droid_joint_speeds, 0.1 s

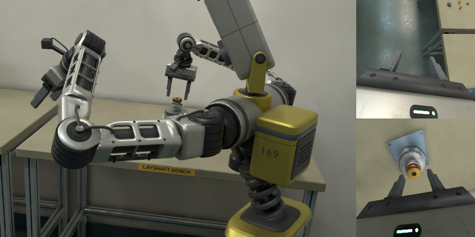R joints 96 52 -76 99 -92 105 -71, 473 -269 197, 14 -6 -99, 89 45 10, 58. L joints 90 66 -55 115 -111 101 55, 476 336 295, 63 17 -76, 26 -97 0, 70. Torso joints 384. Base. Camera -421 1019 635, 53 -78 -32, -81 -58 8

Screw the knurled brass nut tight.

[-0.07, -0.07, 0.01, -0.23, 0.14, 0.06, -1.31, 0.47, -0.01, -0.01, -0.01, -0.02, -0.01, -0.01, -0.01, 0.37, 0.001, 0.000, 0.000, 0.00]
